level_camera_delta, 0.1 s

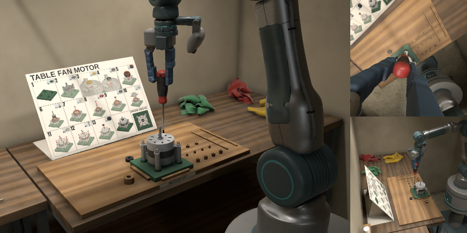R -31 304 1123, -1 100 0, 96 1 -29, 31. Base. Camera 579, -1 35 94, 100 2 0

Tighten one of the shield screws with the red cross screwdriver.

R495505492498564500491 B500500500
